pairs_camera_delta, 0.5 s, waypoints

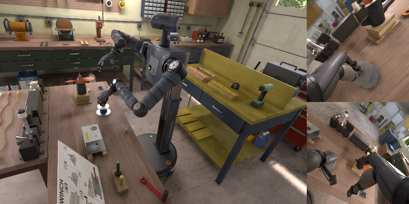R -344 -242 1268, -12 84 53, -89 15 -44, 96, tips 15 -12 123, 21 106 124, 4 106 125, -13 107 122, -28 104 102. L -383 19 1285, -14 83 54, 97 0 25, 0, tips 13 -42 124, 23 -47 124, 6 -50 125, -10 -41 62, -21 -40 56. Base. Camera 821, 11 -84 -54

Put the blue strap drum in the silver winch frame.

R: position x=-17 y=-2 z=+4 rotation rx=+0.1 ry=+0.2 rz=-0.3 | L: position x=-2 y=+14 z=+6 rotation rx=-0.3 ry=+0.3 rz=-1.0 thumb thumb_x=+4 thumb_y=-14 thumb_z=-6 index index_x=-1 index_y=-1 index_z=+0 middle middle_x=+0 middle_y=+2 middle_z=-3 ring ring_x=-1 ring_y=-1 ring_z=-1 little little_x=+0 little_y=+0 little_z=-2 | base forward=+0 left=+0 turn_left=+0.0
